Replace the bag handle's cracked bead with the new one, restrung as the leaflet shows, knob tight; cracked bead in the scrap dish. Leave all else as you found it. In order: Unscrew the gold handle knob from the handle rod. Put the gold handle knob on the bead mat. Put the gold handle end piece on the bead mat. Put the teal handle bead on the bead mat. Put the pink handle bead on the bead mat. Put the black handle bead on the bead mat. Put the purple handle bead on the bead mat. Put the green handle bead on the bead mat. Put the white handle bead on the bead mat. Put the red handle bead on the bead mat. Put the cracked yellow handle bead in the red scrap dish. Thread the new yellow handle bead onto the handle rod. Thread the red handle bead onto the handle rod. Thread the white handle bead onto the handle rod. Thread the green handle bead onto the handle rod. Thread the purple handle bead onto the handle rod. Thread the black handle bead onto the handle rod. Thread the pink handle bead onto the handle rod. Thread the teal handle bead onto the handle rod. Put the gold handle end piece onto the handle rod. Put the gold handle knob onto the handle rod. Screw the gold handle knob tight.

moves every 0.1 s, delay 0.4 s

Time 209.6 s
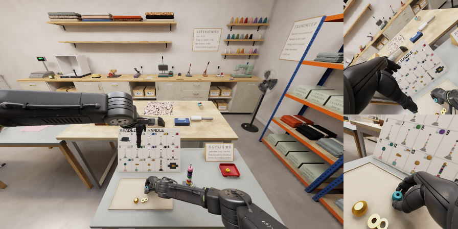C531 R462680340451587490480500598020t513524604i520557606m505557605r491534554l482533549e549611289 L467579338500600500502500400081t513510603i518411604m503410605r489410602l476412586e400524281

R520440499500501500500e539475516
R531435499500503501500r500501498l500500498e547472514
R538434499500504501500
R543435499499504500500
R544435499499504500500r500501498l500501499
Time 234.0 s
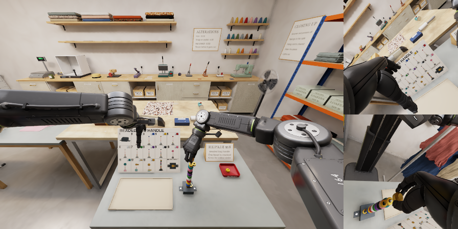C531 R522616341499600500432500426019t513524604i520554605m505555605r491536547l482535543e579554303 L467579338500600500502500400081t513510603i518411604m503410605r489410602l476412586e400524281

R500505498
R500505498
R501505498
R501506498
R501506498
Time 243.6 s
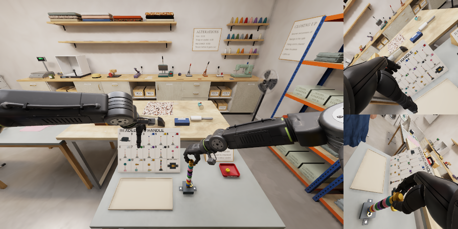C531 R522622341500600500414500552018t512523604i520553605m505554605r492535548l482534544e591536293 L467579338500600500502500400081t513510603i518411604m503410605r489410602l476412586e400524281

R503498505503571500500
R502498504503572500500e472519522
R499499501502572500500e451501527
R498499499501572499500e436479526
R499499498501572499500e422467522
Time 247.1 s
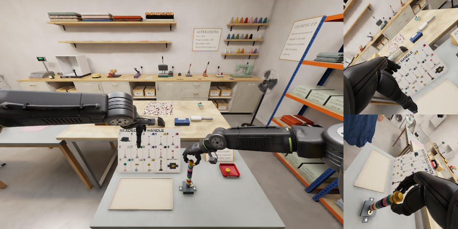C531 R522622341503600500406503535032t512517604i520561605m505562606r492534555l482533550e598548292 L467579338500600500502500400081t513510603i518411604m503410605r489410602l476412586e400524281

R498498498500442501500e451498526
R498498498500464500500
R499498499500483500500
hold
hold
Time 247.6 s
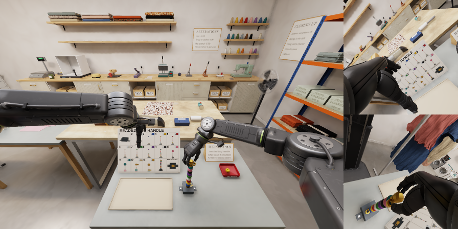C531 R522621341500600500418500443032t512517604i520561605m505562606r492534555l482533550e587561299 L467579338500600500502500400081t513510603i518411604m503410605r489410602l476412586e400524281

hold
R501500499
hold
hold
R500500498
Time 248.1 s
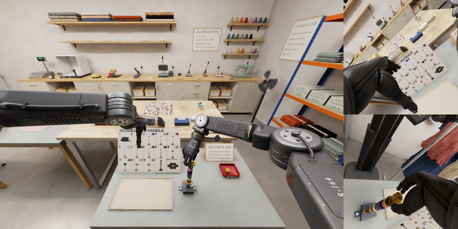C531 R522621341499600500432499426032t512517604i520561605m505562606r492534555l482533550e579560304 L467579338500600500502500400081t513510603i518411604m503410605r489410602l476412586e400524281

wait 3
R500499498500501500500t500503500i500497500m500496500e498497502
R500499498500502499500t500508500i500495500m500494500e497494500
Rt500509500m500494500
Rt500504500i500495500m500494499
Rt500498500i500495500m500499499
R500499499501504500500t500500499i500499500m500498499
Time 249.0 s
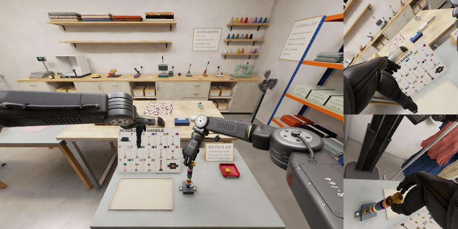C531 R522622341500600500432500427029t512519604i520560605m505560606r492534555l482533550e580560303 L467579338500600500502500400081t513510603i518411604m503410605r489410602l476412586e400524281

R500499499501521500500t501508498i500499499m500497499
R500499499501541500500t501515496i500498498m500494498r500500498l500500498e531494485
R501499499500558501500t502517495i499495498m500492497l501500498
R501499498500567501500t502514496r500500498e541481475
R501499498500570502500r500500498l501500498e531468477
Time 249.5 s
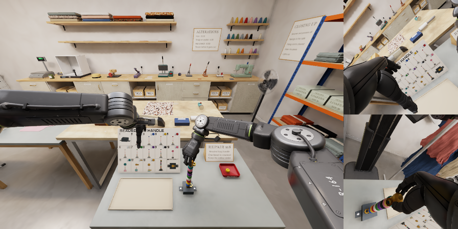C531 R522622341501600500429500429021t512521604i520555605m505556605r492534555l482533550e580558303 L467579338500600500502500400081t513510603i518411604m503410605r489410602l476412586e400524281

R500499498500569502500r500500498e516456482
R499499498501557502500r500500498l500500498
R498499498501543502500
R499499498501533502500r500500498l500500498e474452500
R500499498500528501500e474461501
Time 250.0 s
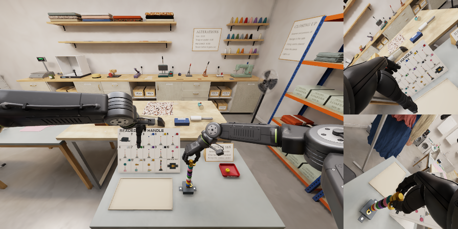C531 R522622341502600500400502503018t512524604i520555604m505555605r492534552l483533547e593552296 L467579338500600500502500400081t513510603i518411604m503410605r489410602l476412586e399524281

R501499497499526501500e487481500
R499500495498532500500r500501498l500501499e513517499
R499500497500546500500e528550500
R501499501502560500500
R503498505503569500500
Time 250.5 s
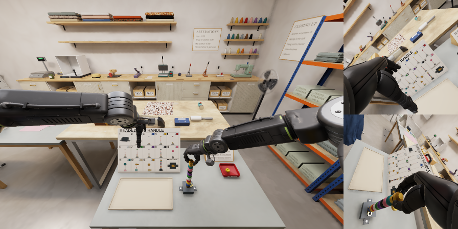C531 R522622341501600500418501557018t512524604i520555604m505555605r492534549l482533544e589532293 L467579338500600500502500400081t513510603i518411604m503410605r489410602l476412586e400524281

R502498504503572501500r499501499l500501499e475523521
R499499502502572500500e455500526
R498499499502572500500e434480527
R499499498501572499500e421465522
R501499498501572498500e415462515
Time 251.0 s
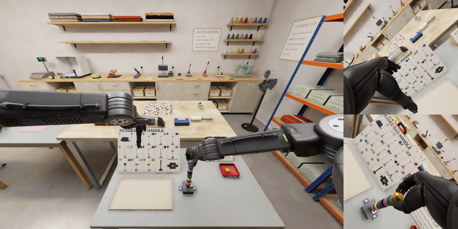C531 R522622341501600498473502596018t512524604i519554604m505555605r492535548l482534544e593544295 L467579339500600500502500400081t513510603i518411604m503410605r489410602l476412586e399524281

R502499499500572497500e417469508
R501498499500560498500e432479503
R500498499500539499500
R500499498500519499500
hold
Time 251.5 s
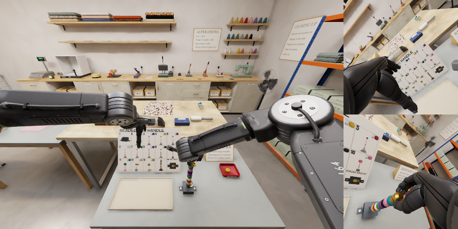C531 R522622341498600500566501575018t512524604i520554604m505555605r491536547l482535543e570537303 L467579338500600500502500400081t513510603i518411604m503410605r489410602l476412586e400524281

hold
R501499498
hold
R500499499t502510498i500497500m500494498
Rt500503500i500499500m500498500
